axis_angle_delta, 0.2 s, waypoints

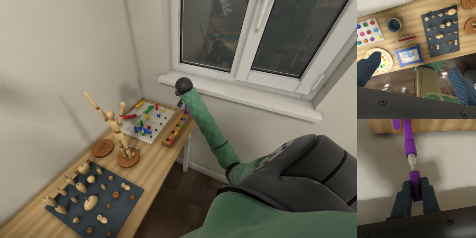R 725 -562 960, 45 -49 -74, 73 68 0, 16. L 562 310 1411, 0 0 -100, 0 -100 0, 110. Base. Head -37 43. Camera 126 -49 1513, 58 -43 -69, -60 -80 0

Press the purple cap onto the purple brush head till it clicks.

right position: 0.0 0.0 -1.2; rotation: -0.33 0.85 0.42 0.2; gripper: 0.0
left position: 0.0 0.0 0.0; rotation: 0.78 -0.56 0.27 0.1
base: 0.0 0.0 -0.1
head: 0.3 -0.2
